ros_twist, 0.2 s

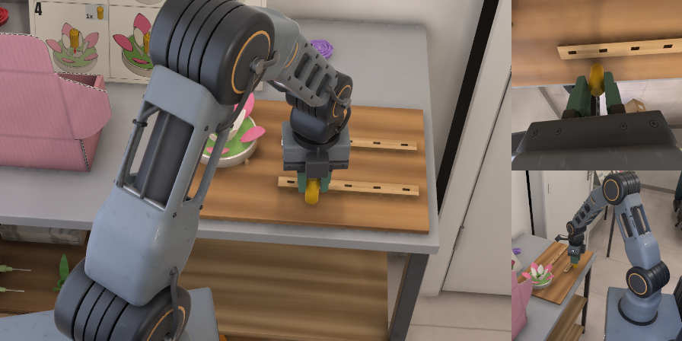R 355 -286 75, -1 0 -100, -14 -99 0, 23. Camera -421 -69 1069, 63 -10 -77, -17 -99 0

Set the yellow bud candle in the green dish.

twist: {linear: {x: 0.100, y: 0.077, z: 0.095}, angular: {x: 0.00, y: 0.00, z: 0.31}}
gripper: {position: 0.017}
